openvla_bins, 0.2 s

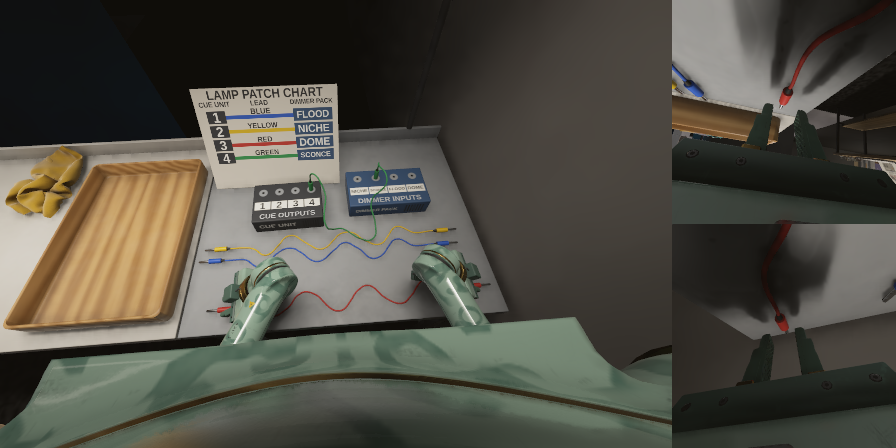R 353 152 650, 71 31 63, -8 -86 51, 28. L -269 202 617, -70 43 57, 11 85 -51, 28. Base. Head -4 59. Camera 676, 0 -51 -86

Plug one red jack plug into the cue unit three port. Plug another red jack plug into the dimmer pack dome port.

134 132 136 128 127 126 66 122 132 135 128 129 130 65 128 128 128 128 128
